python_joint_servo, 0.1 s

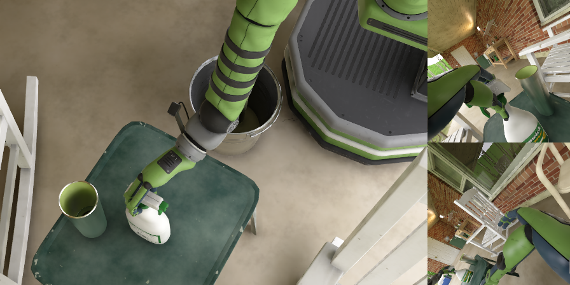R joints 11 56 5 105 98 55 -80, 626 -2 736, -22 97 -14, 98 21 -6, 118, tips 15 -28 141, 23 110 144, 6 110 144. L joints 38 38 -29 107 9 -41 5, 407 847 642, 16 40 -90, -33 -84 -43, 36, tips 15 -16 148, 23 -67 144, 6 -66 145. Torso joints 286. Camera 161 1153 1834, 13 -37 -92, -92 -40 3
right.servo_j([0.188, 0.972, 0.084, 1.830, 1.708, 0.955, -1.401])
right.gripper.move(0.118)
right.move_thumb(0.015, -0.028, 0.141)
right.move_index(0.023, 0.110, 0.144)
right.move_middle(0.006, 0.110, 0.144)
left.servo_j([0.657, 0.665, -0.511, 1.869, 0.156, -0.716, 0.085])
left.gripper.move(0.036)
left.move_thumb(0.015, -0.016, 0.148)
left.move_index(0.023, -0.067, 0.144)
left.move_middle(0.006, -0.066, 0.145)
torso.move(0.286)

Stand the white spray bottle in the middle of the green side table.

left.servo_j([0.649, 0.648, -0.516, 1.877, 0.158, -0.709, 0.078])
left.gripper.move(0.050)
left.move_thumb(0.015, -0.006, 0.147)
left.move_index(0.022, -0.076, 0.143)
left.move_middle(0.006, -0.076, 0.144)
